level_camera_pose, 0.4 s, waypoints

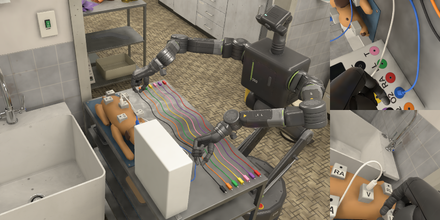R -96 968 1437, -15 99 1, -98 -15 -11, 0, tips 16 37 122, 16 57 123, 6 44 73, -10 40 65, -22 40 58. L 179 1021 1007, -25 46 -85, 87 -28 -41, 0, tips 16 -37 122, 16 -57 123, 6 -43 73, -10 -40 65, -21 -39 59. Base. Camera 1141, 2 60 80, 100 -4 0
R476742609485599501402485489000t500500500i500500500m500500500r500500500l500500500 L545755502475546415587472459000t500500500i500500500m500500500r500500500l500500500 B500500500

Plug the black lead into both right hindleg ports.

R472754642476589539405488470010t499492502i499508502m500500501r500500501l500500501 L562761497507547412599485500009t499508502i499493502m500500501r500500501
